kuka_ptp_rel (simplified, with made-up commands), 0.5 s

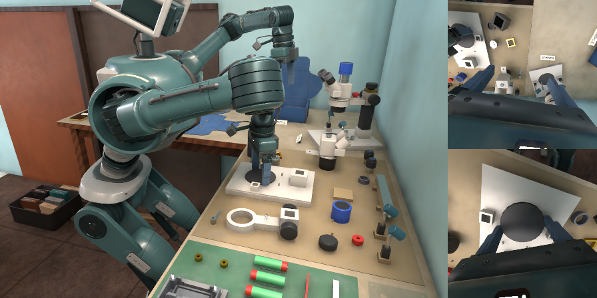R joints 111 23 -114 119 100 -68 73, 347 -55 36, 0 0 -100, -30 96 0, 86. L joints 132 46 -106 106 116 -90 35, 424 185 241, 13 -5 -99, 38 92 0, 110. Torso joints 263. Base. Camera 325 -852 472, -9 91 -41, 100 10 -1

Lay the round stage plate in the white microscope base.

R: PTP_REL {A1 -0.35, A2 0.02, A3 -0.24, A4 0.17, A5 -0.55, A6 0.24, A7 -0.23}
R: GRIP(98.5)
